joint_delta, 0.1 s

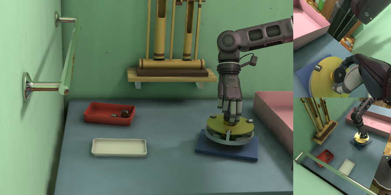R joints 107 60 -120 98 126 -78 -103, 408 -251 899, 9 -10 -99, -66 74 -14, 45, tips 12 10 104, 20 68 105, 5 68 105, -8 34 55, -18 33 50. Torso joints 612. Base. Camera -118 772 1373, 59 -72 -36, -76 -64 4

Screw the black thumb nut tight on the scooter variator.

R590394348487531469227501t500500500i500500500m500500500r500500500l501500499 B500500500
